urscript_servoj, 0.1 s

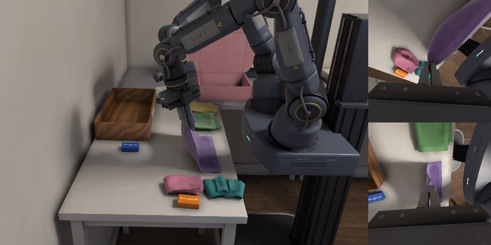R joints -31 38 -7 93 -2 70 119, 399 -17 942, -27 9 -96, -96 -1 27, 3. L joints -9 27 -1 100 -18 72 -37, 401 189 936, -27 1 -96, -80 -56 22, 4. Torso joints 480. Base. Camera 440 1113 1371, -3 -91 -42, -100 2 3
servoj([-0.5485, 0.6676, -0.1248, 1.6227, -0.0342, 1.2139, 2.0768]) # right
rq_move(248) # right
servoj([-0.1540, 0.4796, -0.0182, 1.7520, -0.3130, 1.2570, -0.6380]) # left
rq_move(246) # left
set_torso([0.480])
set_base([0.000, 0.000, 0.0000])

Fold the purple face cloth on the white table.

servoj([-0.5340, 0.7100, -0.1379, 1.5536, -0.0546, 1.1930, 2.0543]) # right
rq_move(247) # right
servoj([-0.1484, 0.5268, -0.0207, 1.6807, -0.3294, 1.2286, -0.6465]) # left
rq_move(241) # left
set_base([0.000, 0.000, -0.0001])
